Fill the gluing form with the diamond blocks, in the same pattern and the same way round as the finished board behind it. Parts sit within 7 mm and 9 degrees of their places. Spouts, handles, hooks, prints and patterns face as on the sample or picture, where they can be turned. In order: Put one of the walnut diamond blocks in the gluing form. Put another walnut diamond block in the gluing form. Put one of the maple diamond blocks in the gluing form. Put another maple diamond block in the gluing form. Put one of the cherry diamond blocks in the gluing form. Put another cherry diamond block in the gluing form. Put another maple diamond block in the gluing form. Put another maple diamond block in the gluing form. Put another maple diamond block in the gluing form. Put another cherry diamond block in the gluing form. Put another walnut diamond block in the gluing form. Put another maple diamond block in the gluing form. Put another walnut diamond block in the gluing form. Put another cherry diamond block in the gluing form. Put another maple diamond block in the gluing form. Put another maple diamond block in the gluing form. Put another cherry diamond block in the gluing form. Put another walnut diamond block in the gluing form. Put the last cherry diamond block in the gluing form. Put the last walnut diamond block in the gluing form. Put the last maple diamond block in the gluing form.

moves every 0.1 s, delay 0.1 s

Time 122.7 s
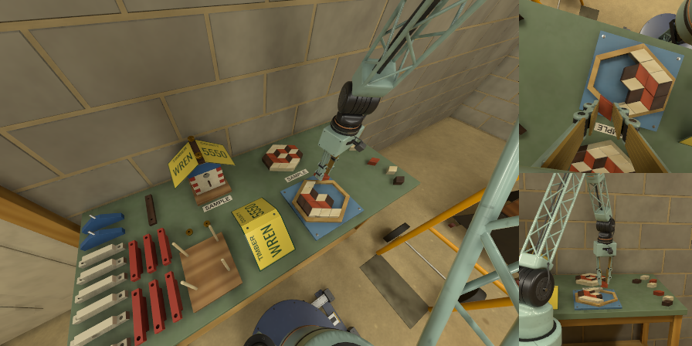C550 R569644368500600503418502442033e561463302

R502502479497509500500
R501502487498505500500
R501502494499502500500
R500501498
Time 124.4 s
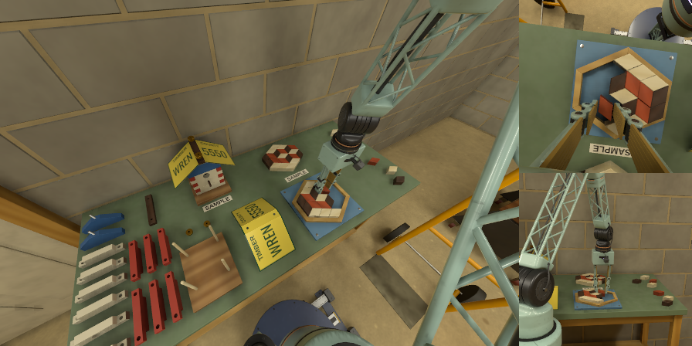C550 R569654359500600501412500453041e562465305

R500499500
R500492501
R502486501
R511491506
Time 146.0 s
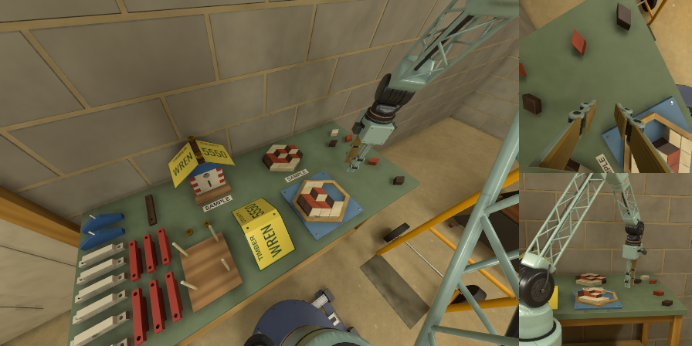C550 R608647388498600499484499401046e582474313

R549501520501504498500
R549501521501504498500
R548501521501504498500
R545503519501504498500
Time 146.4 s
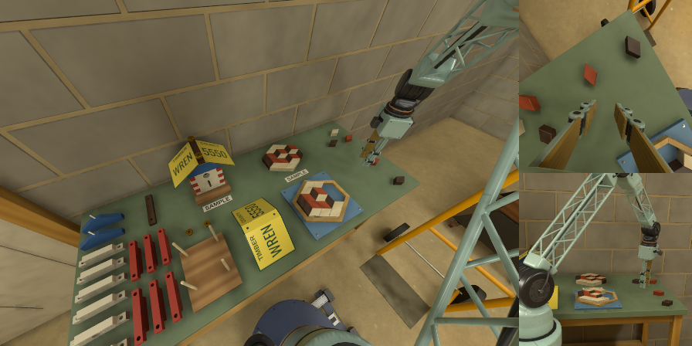C550 R629647397498600499478499402046e594482317

R540505517501504498500
R532506513502503498500
R523506510502502498500
R513505506
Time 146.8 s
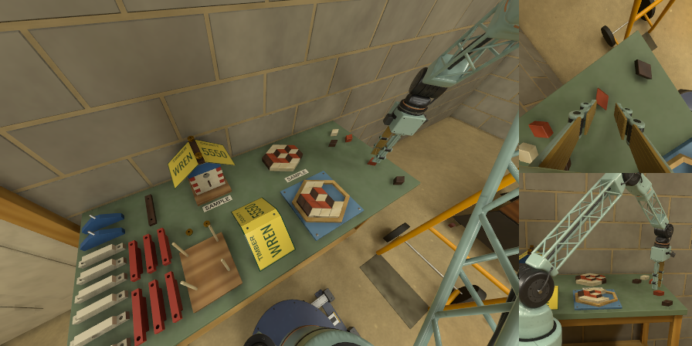C550 R645650403498600499473499404046e604490321

R506504504
R502501501
hold
R500500500
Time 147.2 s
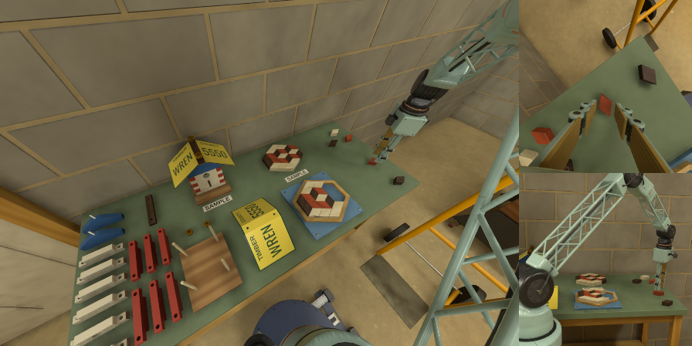C550 R648651405499600500473500404046e606493323

hold
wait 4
R499500501
hold
hold
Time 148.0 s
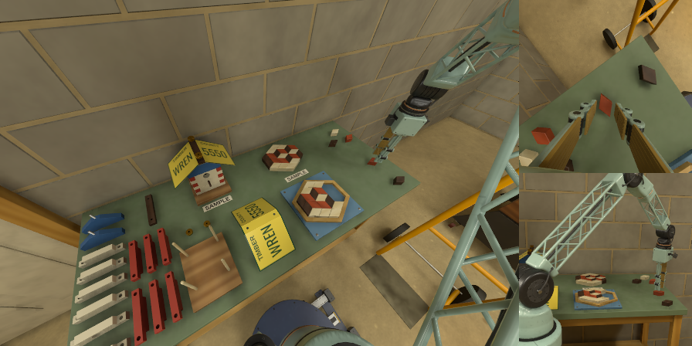C550 R648651405500600500473500404046e606492323

hold
R500511500500501500500
R499521501500501500479
R499519501
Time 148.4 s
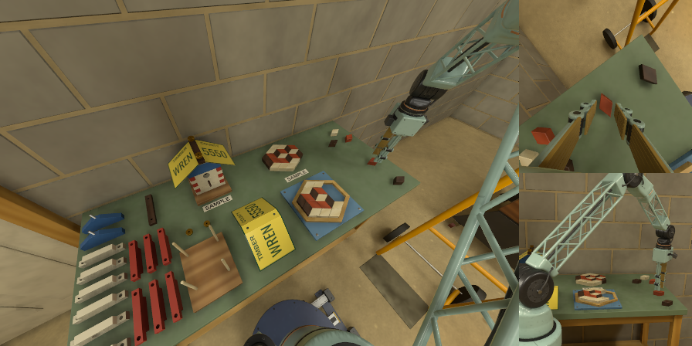C550 R648652405500600500472500404046e607493323

R500507500
R500500500
hold
hold
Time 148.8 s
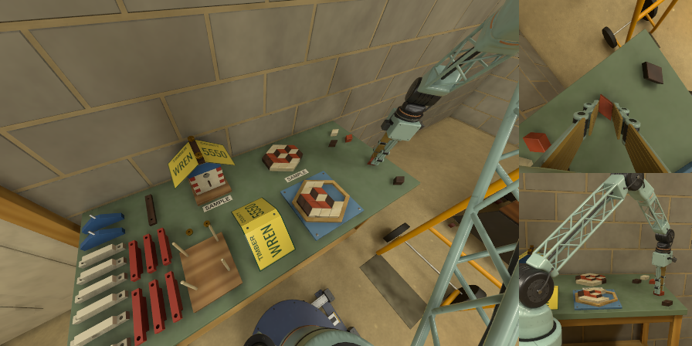C550 R648657405500600500472500404033e607496325

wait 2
R500499500
R500491500
R499483500
R495477496500502500500
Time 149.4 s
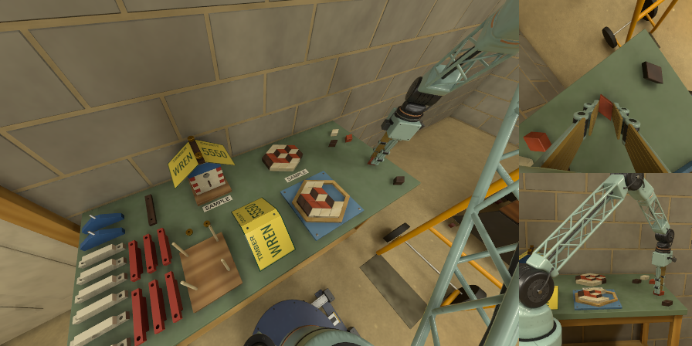C550 R648656405500600500472500404033e607495324

R489478491499504500500
R480481483499507500500
R472486477499510500500
R466492472499512501500
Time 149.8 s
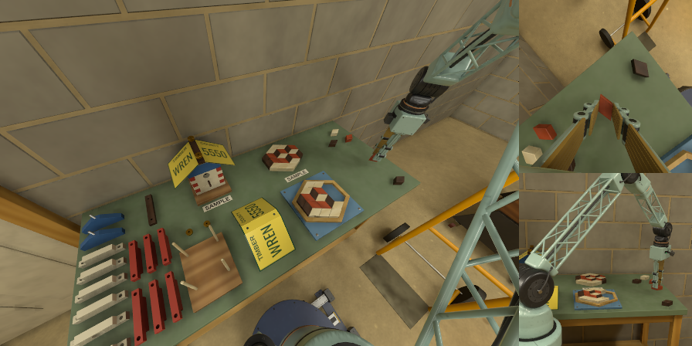C550 R643647401500600501466501406033e602487319

R462495468499513501500
R460499467499513501500
R460499466498514502500
R460500466498514502500
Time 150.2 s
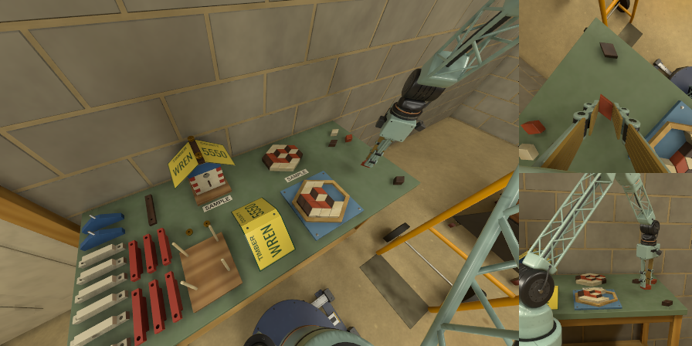C550 R627644388502600502449503414033e592476311

R460500467498514502500
R460500467498514502500
R460500467498514502500
R460500467498513502500
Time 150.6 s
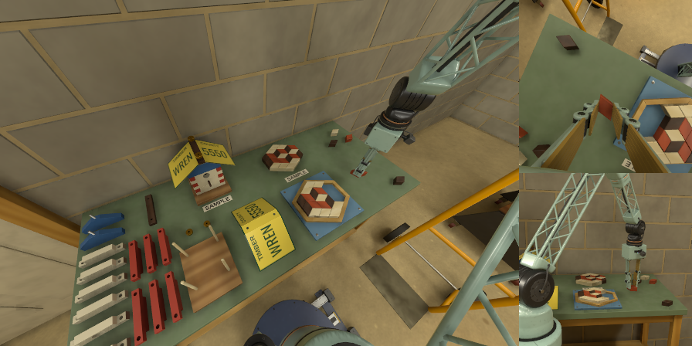C550 R611644375501600502433502426033e583467303

R461500467499513501500
R464501469499513501500
R467502473499512502500
R474503480498509502500
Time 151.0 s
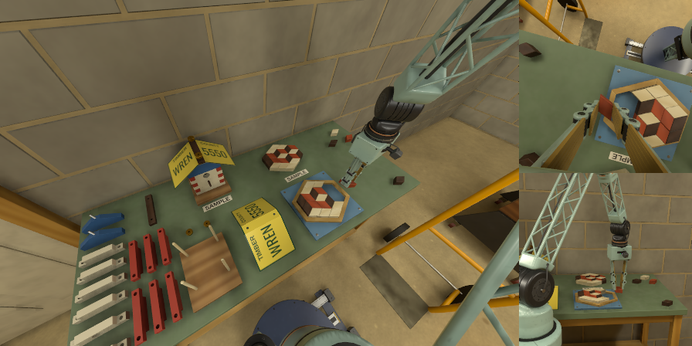C550 R592644359502600502418503443033e573461296

R482502485498506502500
R489502491499504502500
R494501495
R498501499
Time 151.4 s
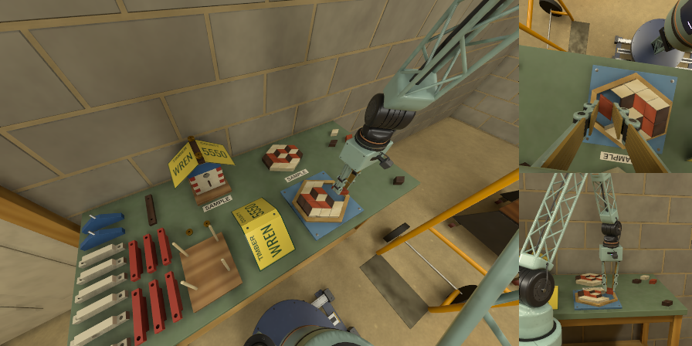C550 R583645352501600501412501452033e569459294

hold
hold
hold
hold
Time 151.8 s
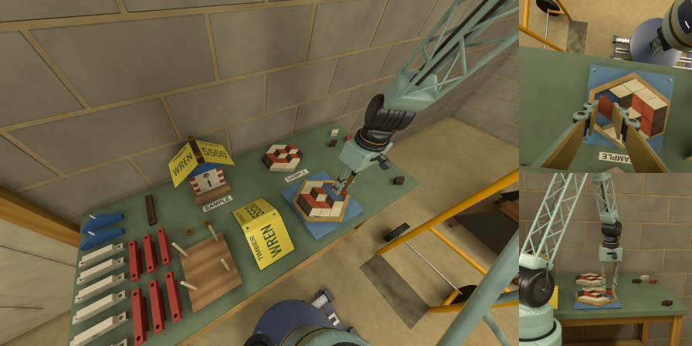C550 R583646352500600500412500452033e569459294

R500508500
R499515500
R499519501
R500516500
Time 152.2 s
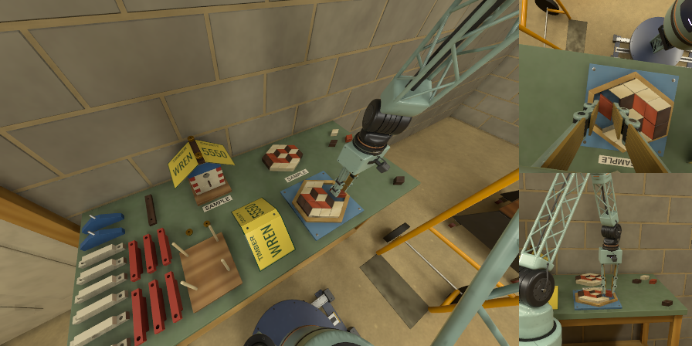C550 R583649352500600500412500452033e570461296

R501512500
R500506499500500500510
R500502500500500500507
hold
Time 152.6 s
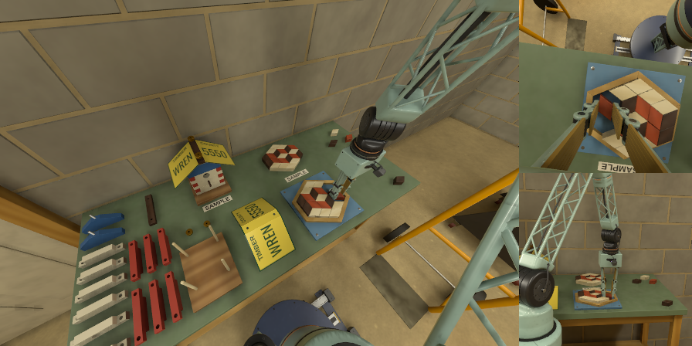C550 R583654352500600500412500452036e571464301

R500500500
R500499500
R500492500
R502486501
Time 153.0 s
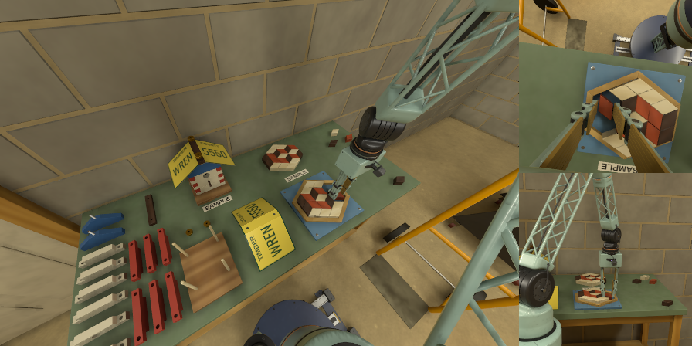C550 R583654352500600500412500452040e571464301

R511491505500501500500
R519500509
R515505507
R505505502
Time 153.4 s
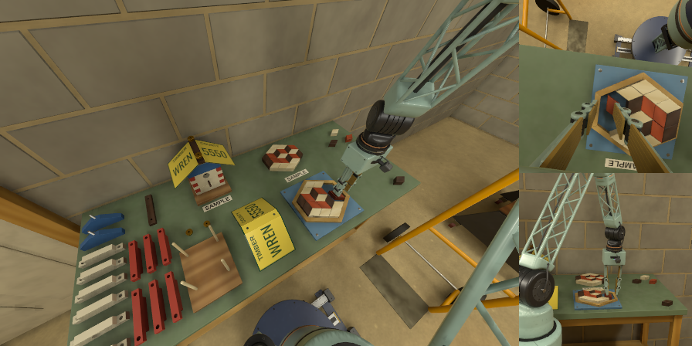C550 R588651354499600500412500453040e573463299

R498504497
R496502492
R493502487
R493503487
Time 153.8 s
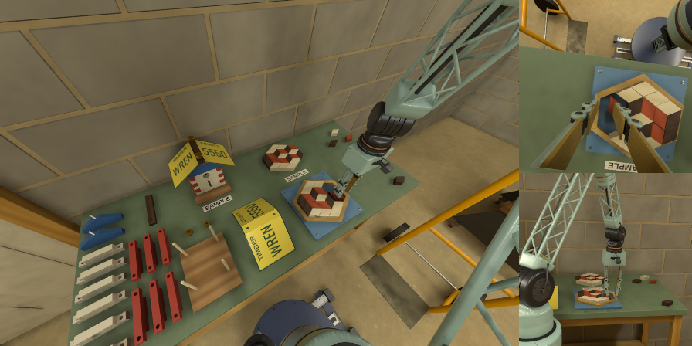C550 R588652353499600500412499453040e574463300

R495503491
hold
hold
R500502499
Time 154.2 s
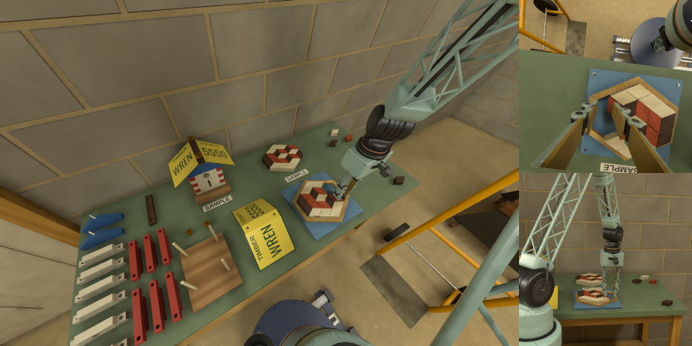C550 R586652350500600500412500453040e572462298

R500501499
R500495499
R501489500500500499506
R508488502500503499500
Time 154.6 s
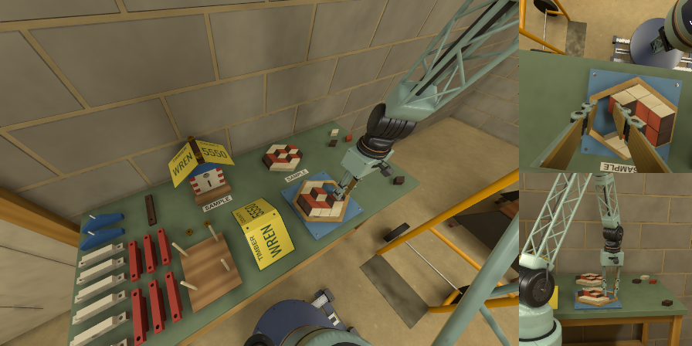C550 R586650349500600500412500453040e572461297

R518493506500507500500
R530498509500511500500
R537500512500513500500
R543500514500515500500
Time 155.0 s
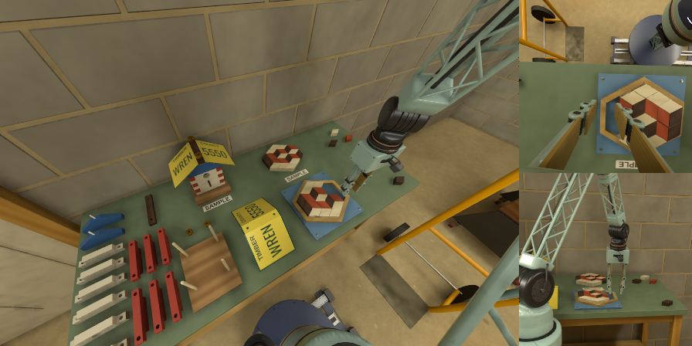C550 R595647352500600500407500464046e576461295

R547500514500517499500
R548500514500517499500
R547501515500517498500
R547500515501517498500
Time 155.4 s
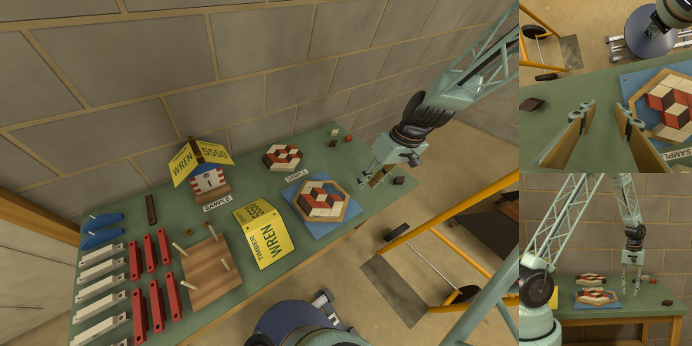C550 R613647358499600500401499486046e588465298

R547500515501517498500
R548500514500517498500
R547501515500517498500
R547501515501517498500
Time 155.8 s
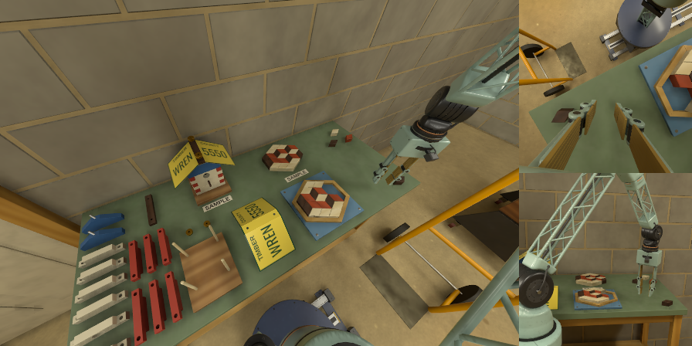C550 R636647365498600499401498515046e599471300

R547502515501517498500
R544503513501516498500
R538505512500514498500
R530505510501511497500
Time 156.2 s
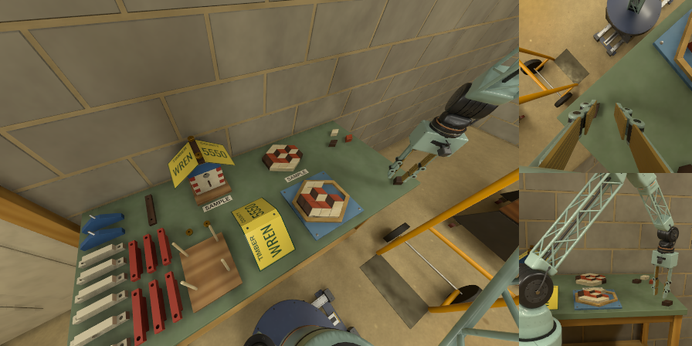C550 R656648371498600499408499539046e610478303

R522506508501508497500
R513505504501505498500
R507504503
R502502501
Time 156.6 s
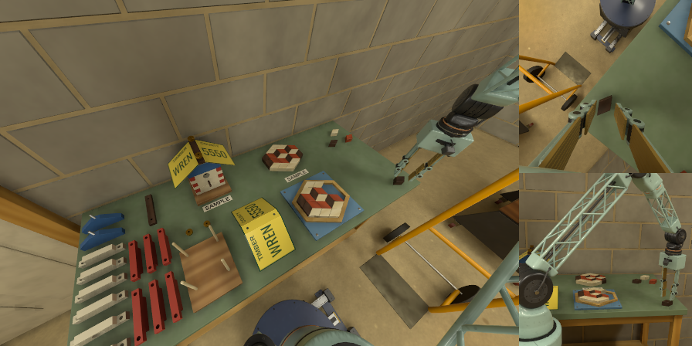C550 R664650374499600500413499549046e616483306

hold
hold
hold
hold
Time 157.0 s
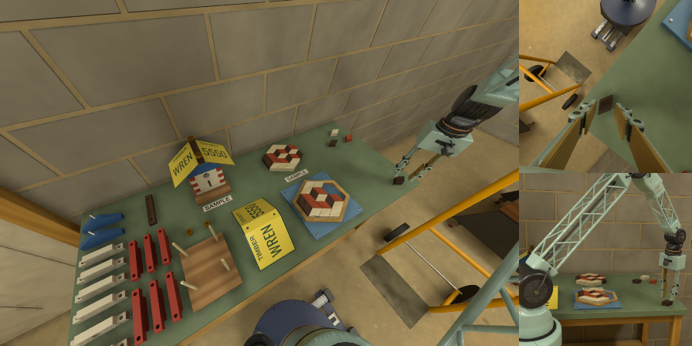C550 R665651374500600500413500549046e616483306

R500511500
R500521500500500500479
R501519500
R500506500
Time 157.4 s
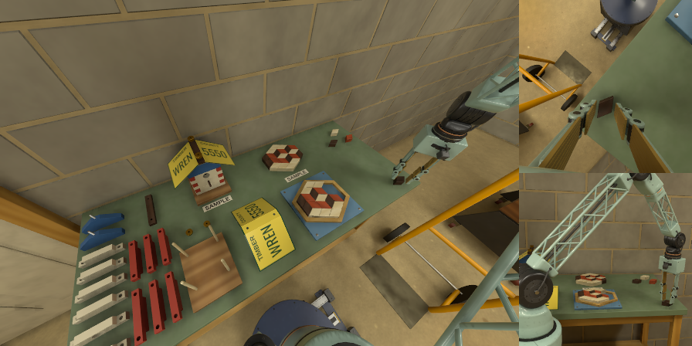C550 R665657374500600500413500549044e617485307

R500501500
hold
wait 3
R500499500
R500492500
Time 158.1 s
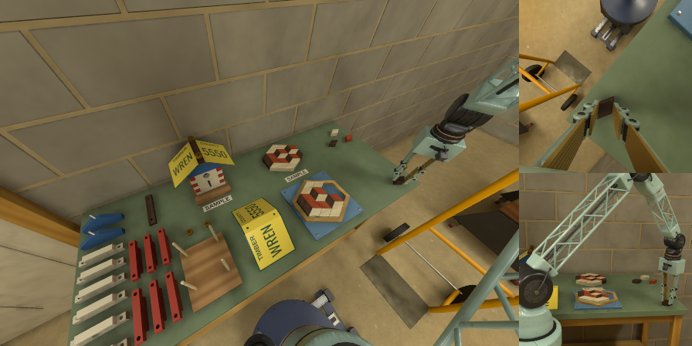C550 R665657374500600500413500549033e618486308

R499483500
R493477499500498500500
R485477498499495500500
R474481496499491500500
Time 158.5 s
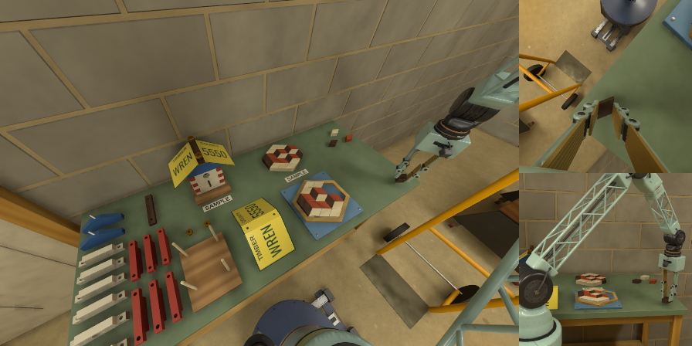C550 R664651374500600501412500548033e615482306

R464487494499488500500
R454492493500485501500
R449495492499483501500
R447498491499482501500
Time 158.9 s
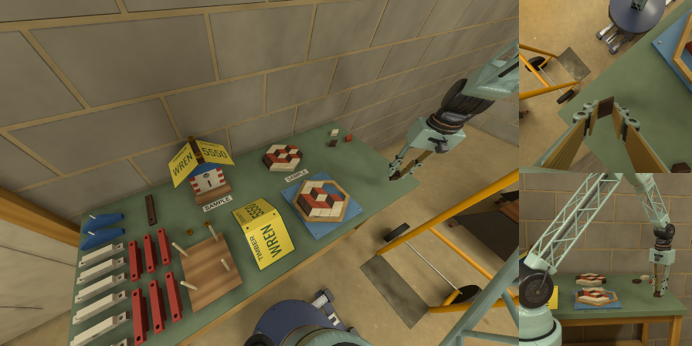C550 R652645372502600501406501535033e605474302

R446499492499482502500
R446500492499483502500
R446500491499483502500
R447500491499482502500
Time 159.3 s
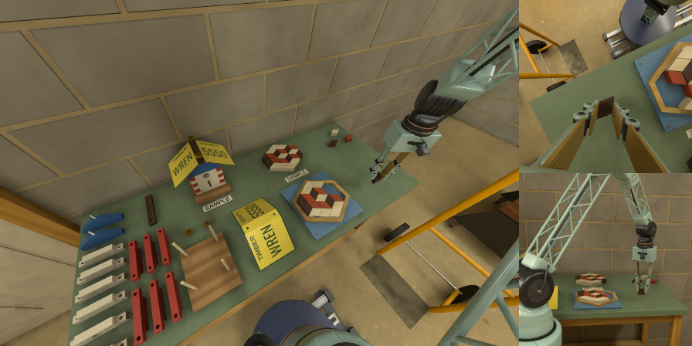C550 R625644368502600501400502505033e591468300

R447500491499482502500
R446501492499482502500
R447500492499483502500
R452501493499484503500
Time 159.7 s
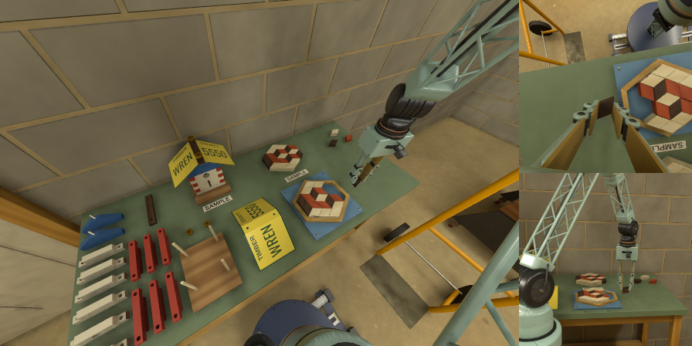C550 R602644364503600500403503478033e578463299

R457502493499485503500
R466502495499489503500
R475502497500492502500
R485502498500495502500
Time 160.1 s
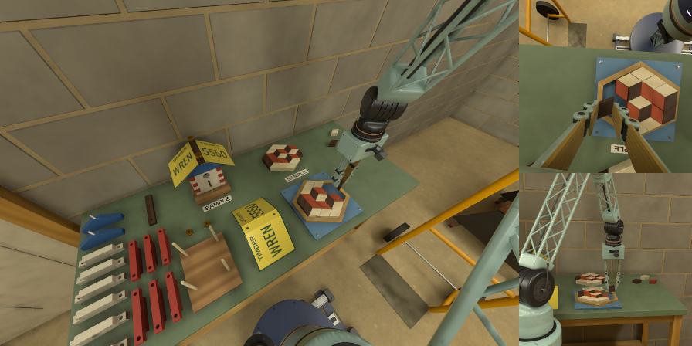C550 R583645361502600500410502457033e568461298

R492502499500497502500
R497501500500499501500
hold
hold
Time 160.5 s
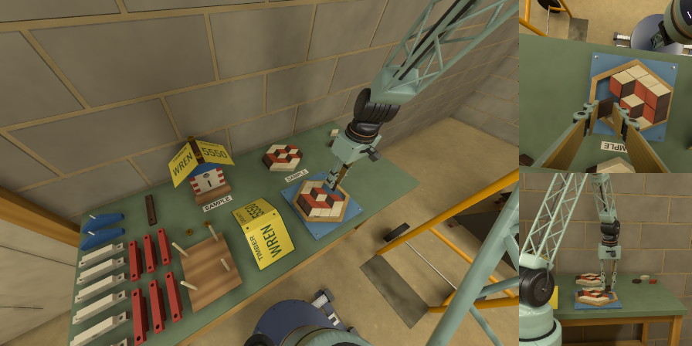C550 R578646360500600500412500452033e566461298

hold
hold
R500506500
R500511499
R500512499
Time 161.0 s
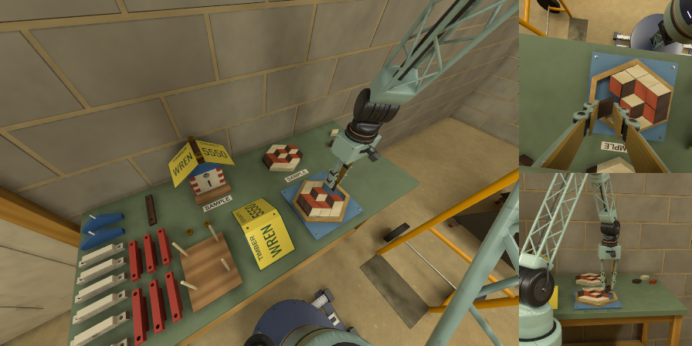C550 R578647361500600500412500453033e567462299

R500508498
R500509499
R500510500
R500509500
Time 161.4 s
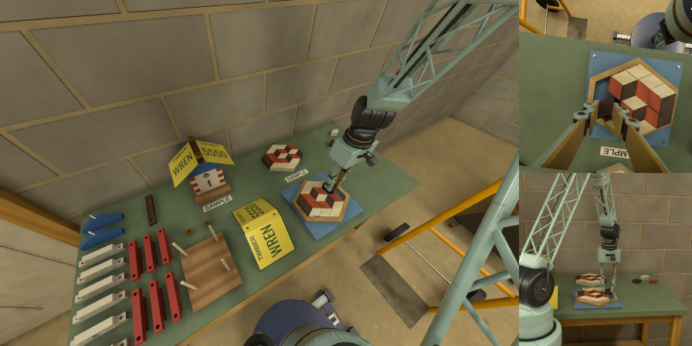C550 R578651360500600500412500453033e567464303

R500507500500500500510
R500504500500500500507
hold
hold
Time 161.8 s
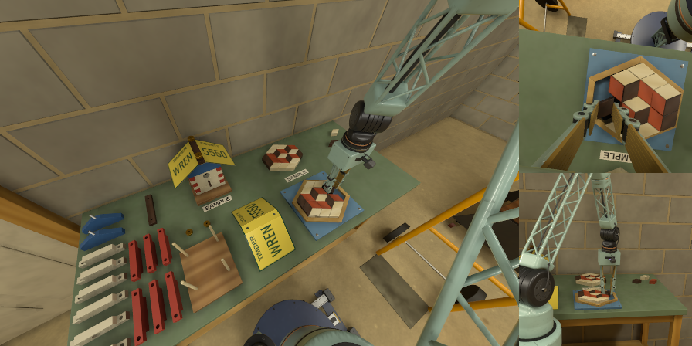C550 R578654360500600500412500453035e568466305

R500499500
R500492500
R501486501
R511490505
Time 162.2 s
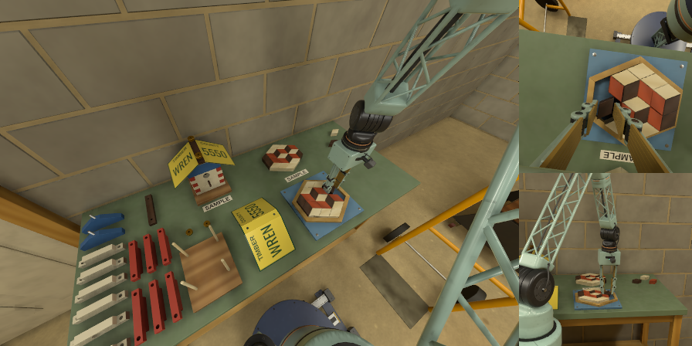C550 R578653360500600500412500453040e567465304

R519500510
R515506508
R504505503
R496502500
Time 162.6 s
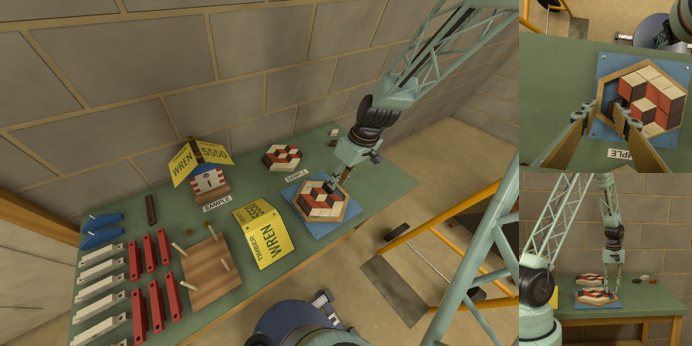C550 R584652362500600499412499453040e571466304

R492502500
R487502500
R486502500
R490502499
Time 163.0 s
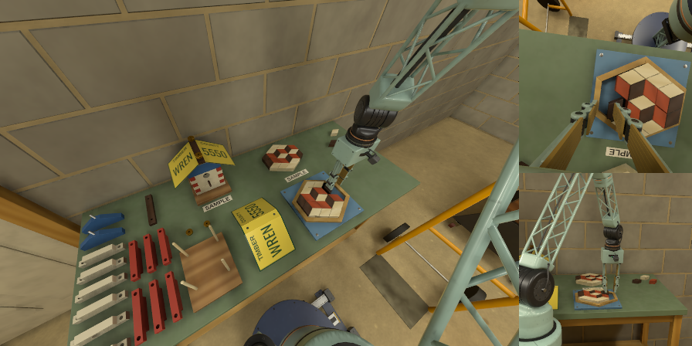C550 R581652363500600500412500453040e569465304

hold
hold
hold
R500495500
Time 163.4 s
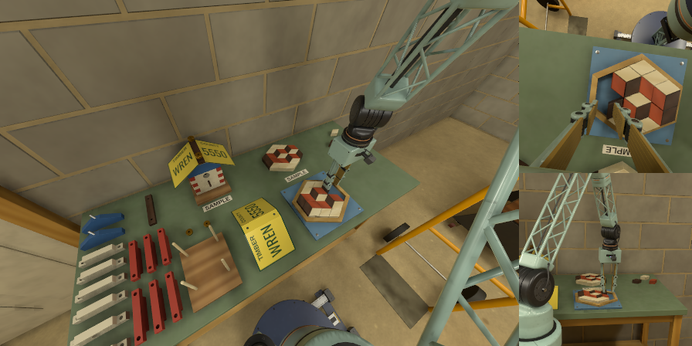C550 R579652363500600500412500453040e567465304

R500489501500501500506
R505488508500502500500
R511493519500504500500
R517498531500507500500
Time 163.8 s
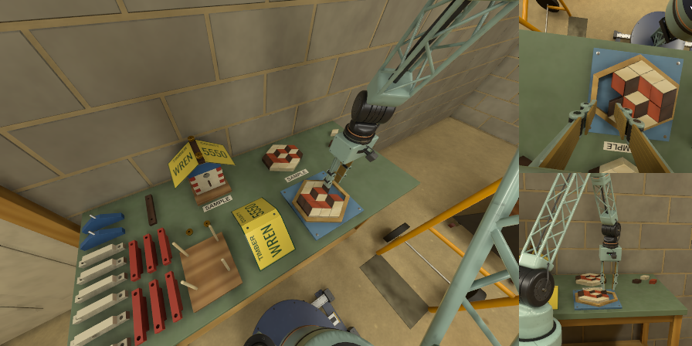C550 R579649363500600500411500454045e567464302

R522500539500509500500
R526501544500510500500
R528501547501511499500
R528500548501511499500
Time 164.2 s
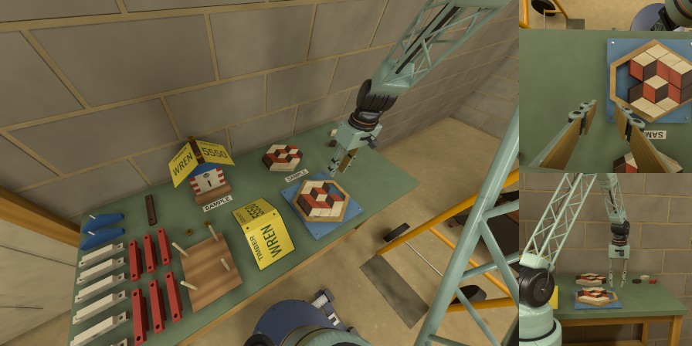C550 R588647380499600499406499466046e572470310

R528500549502511499500
R528501549502511499500
R528501549502511499500
R529501549502511499500
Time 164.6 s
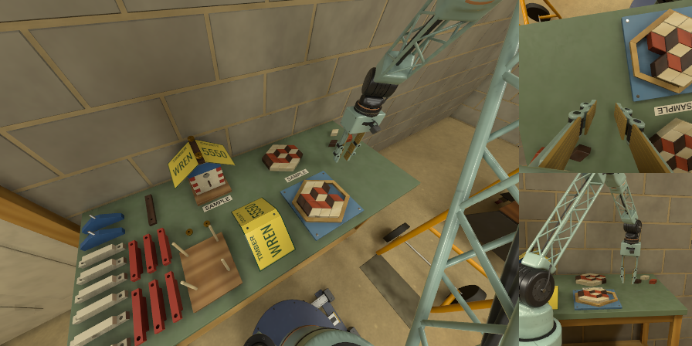C550 R601647401499600498402499482046e579480321

R529501549502511498500
R528501549503511498500
R528501549503511499500
R529501549502511499500
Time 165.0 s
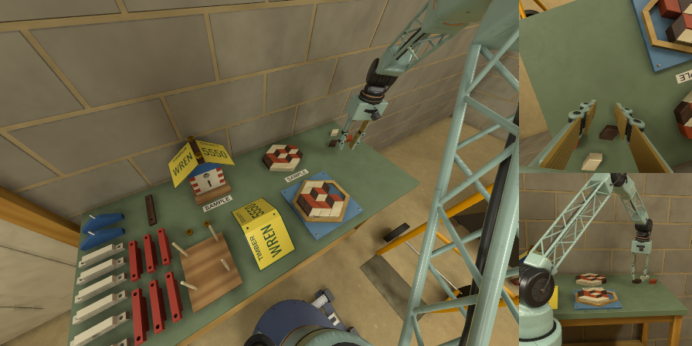C550 R613647422499600498400499499046e586494332

R528503549502510498500
R525505545503510498500
R522505540503509499500
R518506532503507499500
